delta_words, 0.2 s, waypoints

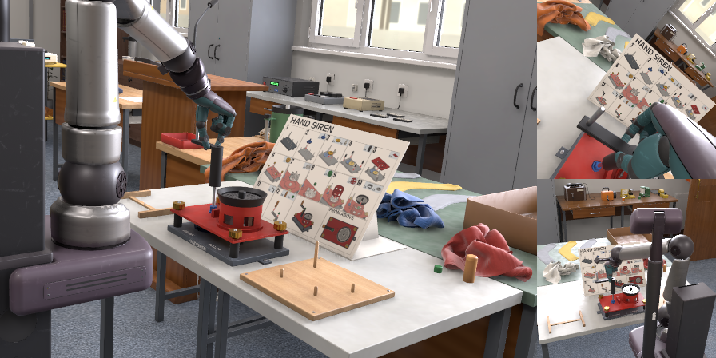R -110 283 1507, 0 100 1, 78 -1 62, 6, tips 15 32 124, 15 61 125, 7 45 63, -10 43 56, -22 41 51. Base. Camera 489, 2 23 97, 100 -8 0

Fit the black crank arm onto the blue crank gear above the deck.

R right 1 down 26 close 6t504530487i506471486m500500500r500500500l501499501 B500500500
